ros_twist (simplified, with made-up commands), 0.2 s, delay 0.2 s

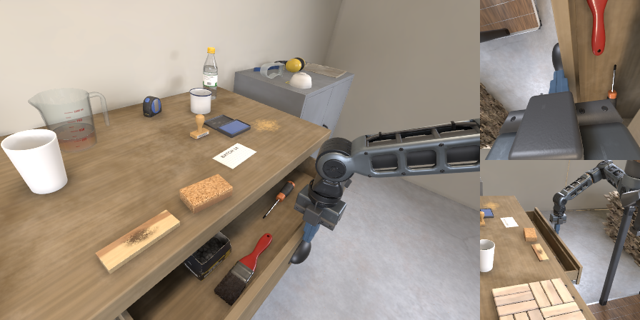R 531 -354 97, -3 0 -100, 100 0 -3, 0. Camera 456 82 562, 48 -67 -56, -76 -64 10

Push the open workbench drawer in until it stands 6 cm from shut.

twist: {linear: {x: 0.085, y: -0.001, z: -0.006}, angular: {x: 0.01, y: -0.47, z: 0.00}}
gripper: {position: 0.000}
